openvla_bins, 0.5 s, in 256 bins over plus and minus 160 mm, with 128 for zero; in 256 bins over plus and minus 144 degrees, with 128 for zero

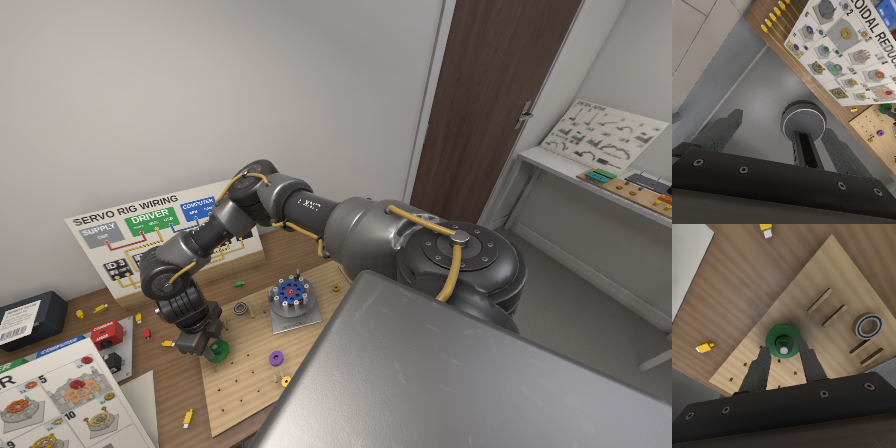R -313 308 683, 0 74 67, 11 -66 74, 38. L -588 335 87, 0 74 67, 50 -58 64, 110. Base. Head -60 42. Camera 752, 0 -74 -67

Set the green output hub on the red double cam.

129 136 135 128 128 128 45 128 128 128 128 128 128 255 128 128 128 128 128
